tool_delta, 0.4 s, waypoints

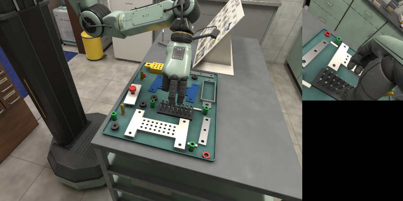R 95 399 467, 0 100 0, -28 0 -96, 45, tips 20 24 148, 31 88 150, 8 88 150, -13 48 80. Camera 1370, 1 68 74, 100 -1 0

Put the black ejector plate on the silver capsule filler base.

R500500544500499501499t500500500i500499500m500500500r501500500
